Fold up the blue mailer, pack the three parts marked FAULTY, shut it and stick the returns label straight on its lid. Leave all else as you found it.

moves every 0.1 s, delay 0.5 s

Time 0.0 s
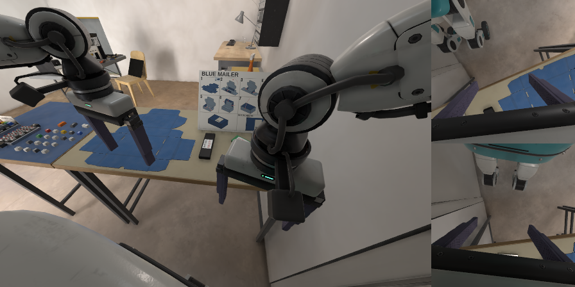C542 R522581284500600500408500540128e571473243 L443572319500600500408500540128e379510280

hold
B500500502
B501500506
B501500512
B502500519
B503500525
B503500531
L499500500 B503500537
R499500500 B504500542
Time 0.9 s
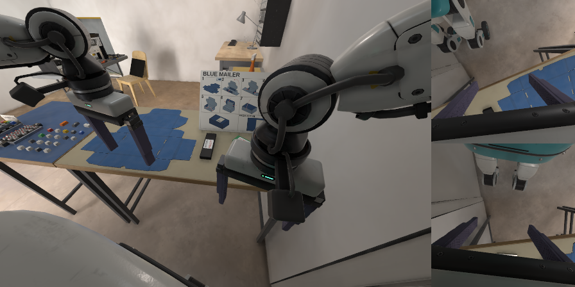C542 R522581284500600500408500540128e571473243 L443572319500600500408500539128e379510281

B505500548
B506500553
B506501557
B506501561
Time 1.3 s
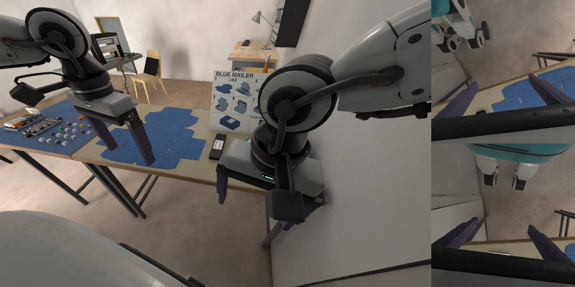C542 R522581284500600500408500540128e571473243 L443572319500600500408500539128e379510280

B506500566
B507500570
L500500499 B508501573
B508501576
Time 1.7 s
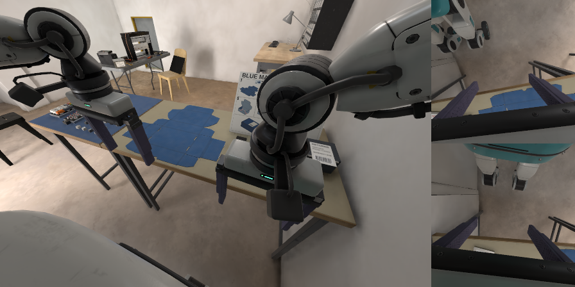C542 R522581284500600500408500540128e571473241 L443572319500600500408500539128e380511282

B508500579
B508500580
B508501582
B508501583
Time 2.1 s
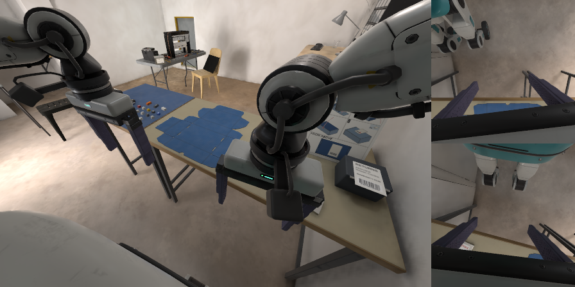C542 R522581284500600500408500540128e571473241 L443572319500600500408500539128e380511283

R499500500 L499500500 B508501584
B508501584
B508501584
B509500583
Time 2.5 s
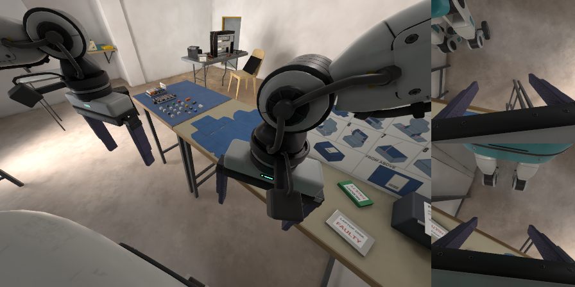C542 R522581284500600500408500540128e571473240 L443572319500600500408500539128e380511283

B509500581
L500500500 B508500580
B507501578
B507501575
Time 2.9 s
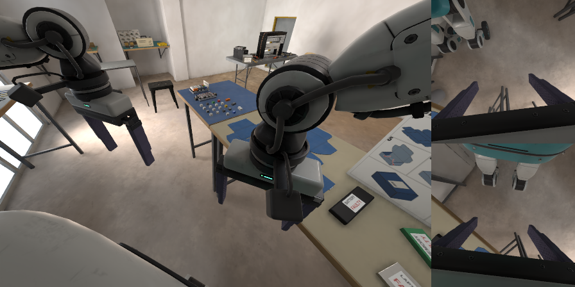C542 R522581284500600500408500540128e571473240 L443572319500600500408500539128e380511283

B507501572
B507500569
B507500565
B506500561
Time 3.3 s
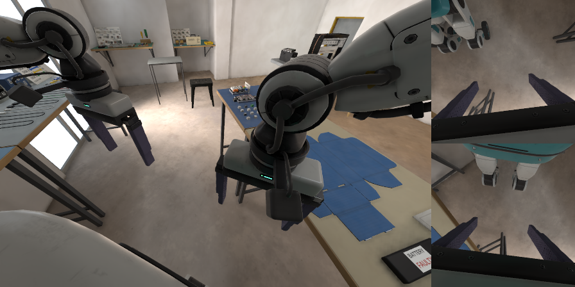C542 R522581284500600500408500540128e571473240 L442572319500600500408500539128e380511283

B506500556
L500500500 B505500551
B505501546
B504501541
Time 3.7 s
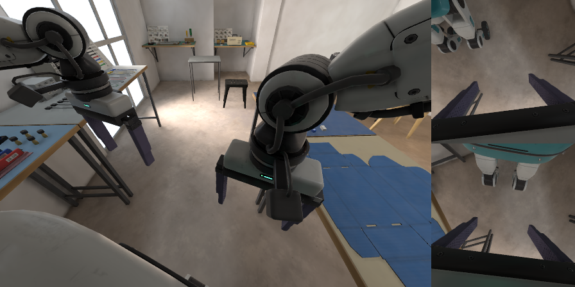C542 R522581284500600500408500540128e571473241 L443572319500600500408500539128e380511283

L500500500 B504500536
R501500500 L501500500 B503500530
B502500523
B501500517
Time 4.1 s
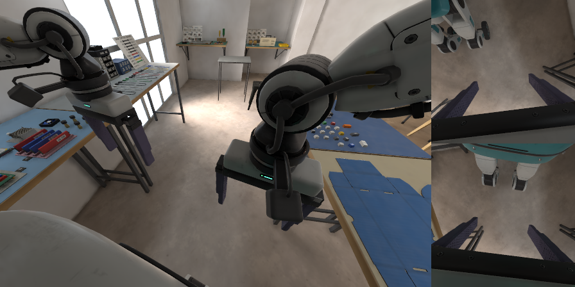C542 R522581284500600500408500540128e571473242 L443572319500600500408500539128e379511282

B501500511
L501500500 B501500505
B504500501
B512500500
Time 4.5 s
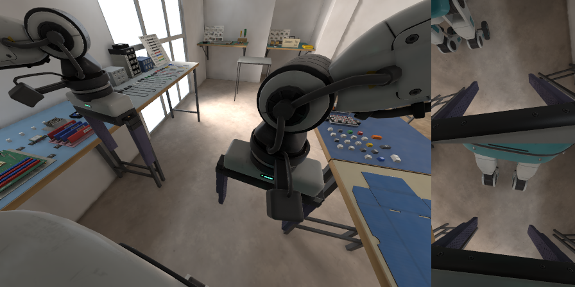C542 R522581284500600500408500540128e571473243 L443572319500600500408500540128e379511280

L500500501 B523500500
B533500500
B542500500
B550500501
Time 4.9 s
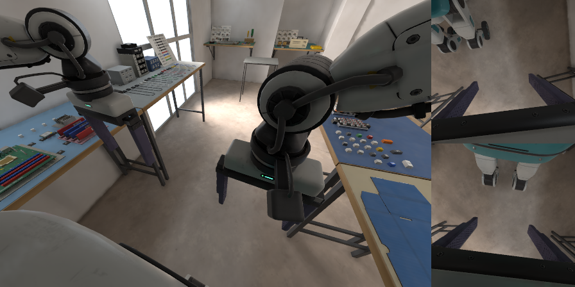C542 R522581284500600500408500540128e571473243 L443572319500600500408500540128e379510280

B556500501
B561500500
B564500500
B566500500
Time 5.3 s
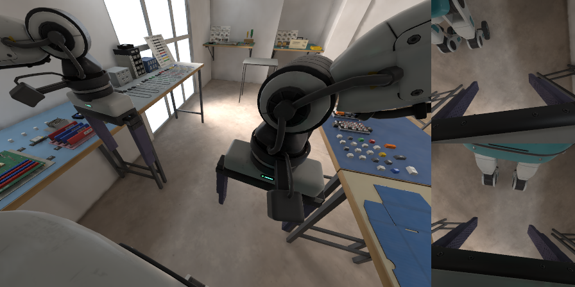C542 R522581284500600500408500540128e570473241 L443572319500600500408500540128e378510278

B566500500
B565500500
B563500500
B559500500
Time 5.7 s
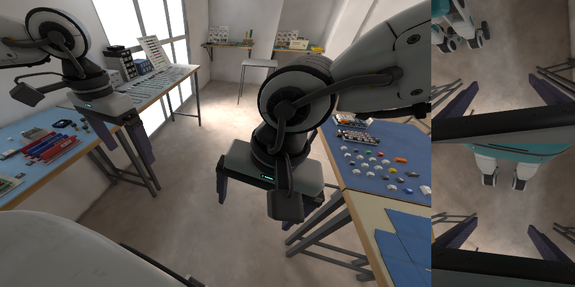C542 R522581284500600500408500540128e569473240 L443572319500600500408500539128e377510277

B553500501
B545500501
B537500500
B528500500
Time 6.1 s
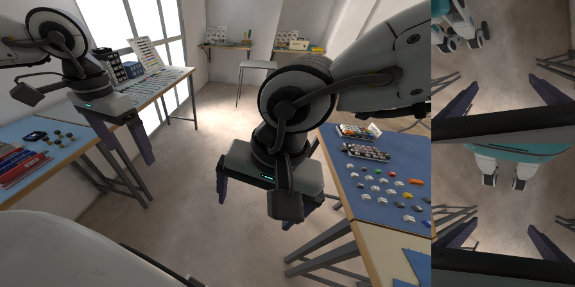C542 R522581284500600500408500540128e571473243 L443572319500600500408500539128e379510280

B518500500
B508500500
B501500497
B499500491
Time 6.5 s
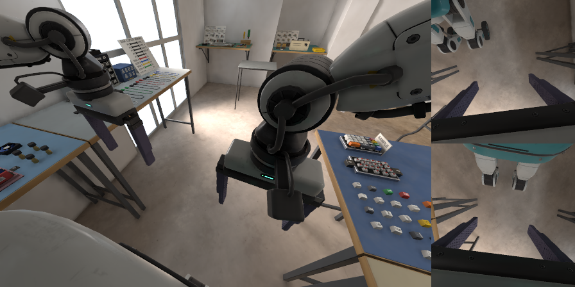C542 R522581284500600500408500540128e570473241 L443572319500600499408500539128e378510278

B500500484
B501500477
R501500500 B501500470
L501500500 B500500463
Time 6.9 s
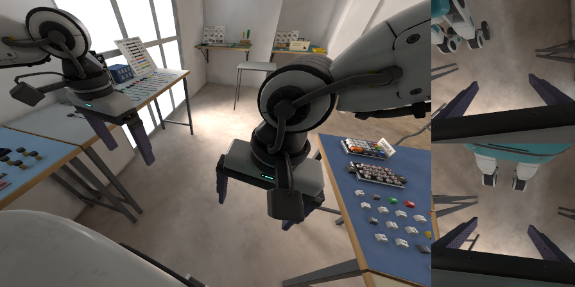C542 R522581284500600500408500540128e571473243 L443572319500600499408500539128e379510280

B500500457
B500500451
B500500446
B500500441
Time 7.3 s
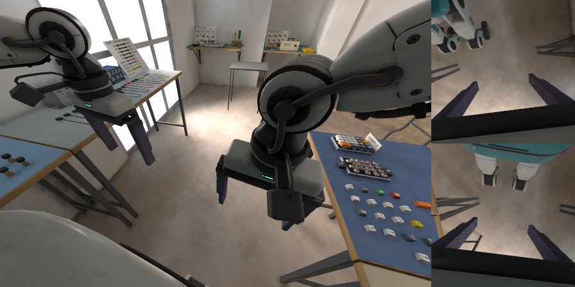C542 R522581284500600500408500540128e570473244 L443572319500600500408500539128e378510279

B500500436
R501500500 B500500431
L501500500 B500500427
B500500424
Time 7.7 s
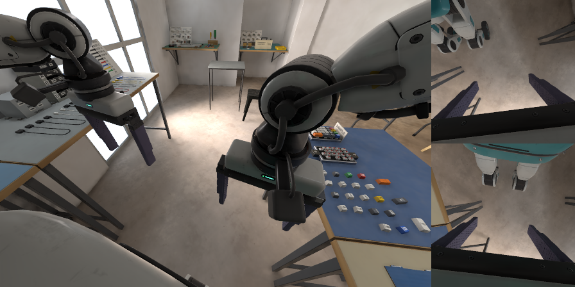C542 R522581284500600500408500540128e571473243 L443572319500600500408500540128e379510280

B500500421
B500500419
B500500418
B500500418
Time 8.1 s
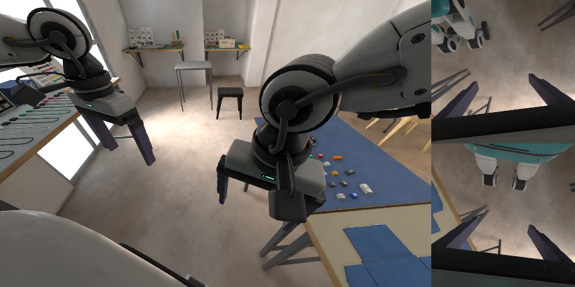C542 R522581284500600500408500540128e570473245 L443572319500600500408500540128e377510277

B500500418
B500500418
B500500419
B500500420
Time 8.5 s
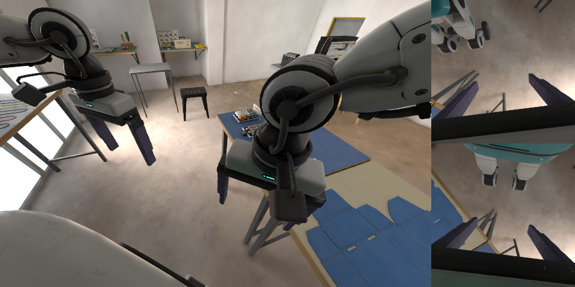C542 R523581284500600500408500540128e571473243 L443572319500600499408500540128e379509280

B500500423
B500500426
B500500429
B500500433
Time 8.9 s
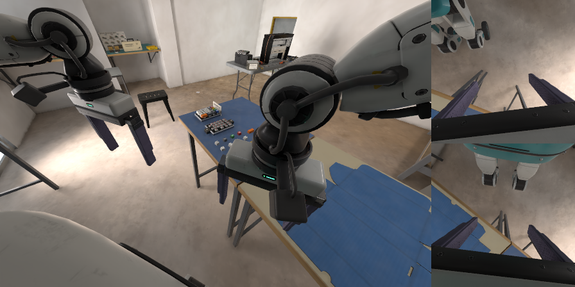C542 R522581284500600500408500540128e570473245 L443572319500600499408500540128e377509277

B500500438
B500500443
B500500448
B500500454
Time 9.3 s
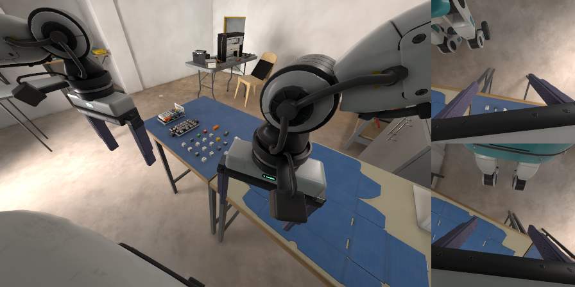C542 R522581284500600500408500540128e571473243 L443572319500600499408500540128e379509280

R499500500 L499500500 B500500461
B500500467
B500500474
B500500481
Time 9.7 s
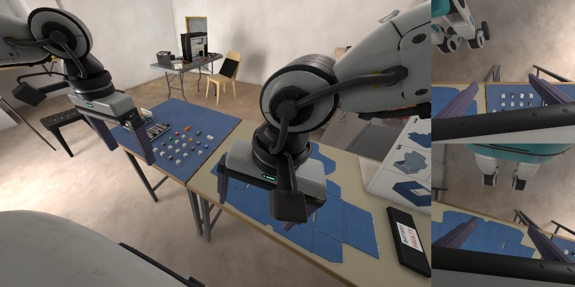C542 R522581284500600500408500540128e571473244 L443572319500600499408500540128e378509278

B500500488
L499500500
hold
hold
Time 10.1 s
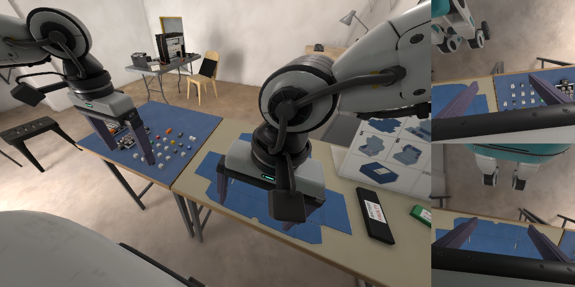C542 R522581284500600500408500540128e571473244 L443572319500600500408500539128e378510279

hold
hold
R502490537512482503460 L491509537511482497460
R504479573523464505460e528511503 L482517573522464494460
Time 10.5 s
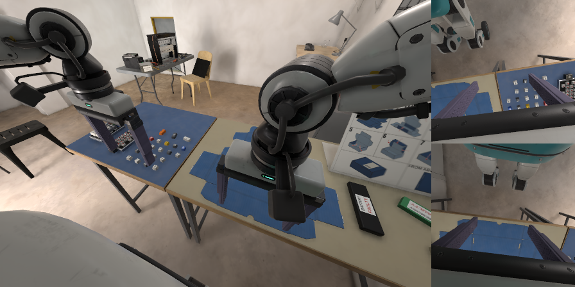C542 R522581284500600500408500540128e571473243 L443572319500600500408500539128e379510280

R510474585528462503460e531513502 L478518582524459492460
R518472584530466499500e530514501 L477514576523461491460
R527471580531472495460e526512499 L481510567522464489460e497521502
R533472576530478493464e523512499 L487507558521468487462e499509501
R537474569528484492500e523516501 L495502548519472485500e500501501
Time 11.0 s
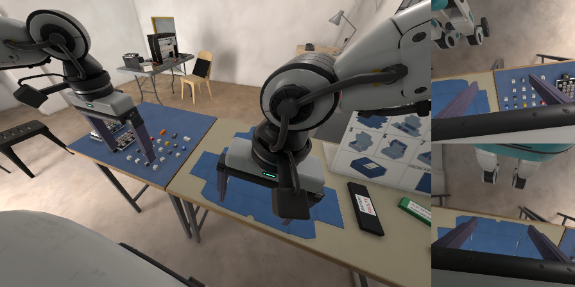C542 R523579291498600507404496529128e573474244 L441574325501600507404499529128e378513281

R540478561526490491500e520515502 L504497539516477483500e501500502
R538483553523496493500e516515504 L514493528513482481500e501498502
R534487545520500496500e512514505 L523489518510486479500e500503502
R527491538516504500500e512519508 L532485506506489477500e499518502
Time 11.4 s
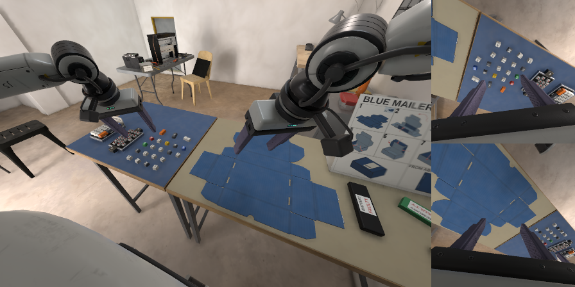C542 R530567326485589543403496475088e587481245 L432580358501592540405513473082e375525281

R519495532513507505500e513525510 L538483496502492475500e498534503
R510500527511509511500 L541482485497494473500e502549504
R501502523508510516500 L543481475493495472500e503547503
R491505518505511522500 L543482465488495473500e504534503
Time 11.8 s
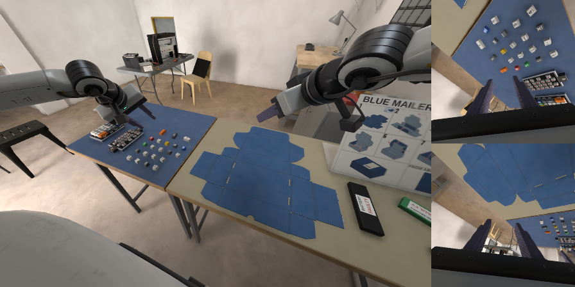C542 R544559351484572568410518461060e595488246 L432581374503581559424540449050e375525282

R484508513503512527500 L542483457484495473500e505527503
R479511510500513531500 L540485451479495473500
R474511507497514534500 L538487446476495474500
R472513504494515537500 L536489443472495476500
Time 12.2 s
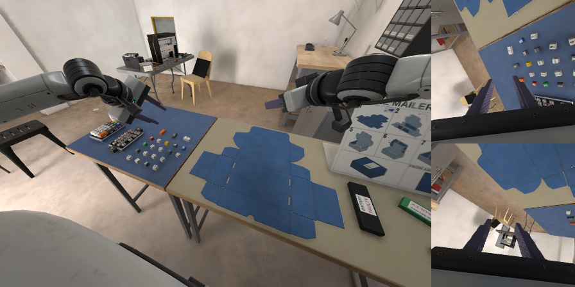C542 R554556368488553584406520474060e601498250 L449572373524572565456568441050e375538283

R472515501492515538500 L534492441469494478500
R475517499490516538500 L531495442467494481500e507512503
R477520497488517538500 L529499444465495485500e505507504
R481522496486518536500 L526503447464495491500e501494506
